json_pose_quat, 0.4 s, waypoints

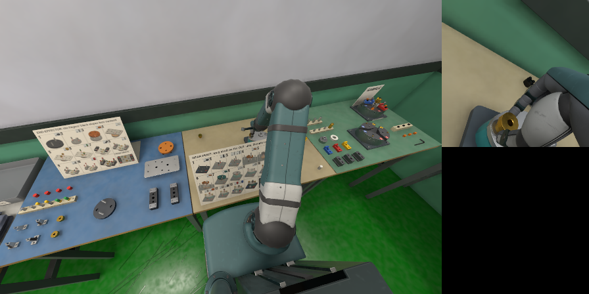R 612 -172 97, 0 0 -100, 94 -33 0, 13, tips 15 27 125, 15 65 125, 7 45 69. Base. Camera 13 158 818, 59 -12 -80, -20 -98 0
{"arm": {"position": [0.612, -0.172, 0.097], "rotation": [0.000, -0.815, -0.580, -0.002], "gripper": 0.013, "thumb": [0.015, 0.027, 0.125], "index": [0.015, 0.065, 0.125], "middle": [0.007, 0.045, 0.069]}, "base": [0.000, 0.000, 0.000]}

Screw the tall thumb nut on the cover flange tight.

{"arm": {"position": [0.612, -0.172, 0.098], "rotation": [0.000, -0.815, -0.579, -0.001], "gripper": 0.018, "thumb": [0.006, 0.025, 0.125], "index": [0.024, 0.069, 0.125]}, "base": [0.000, 0.000, 0.001]}
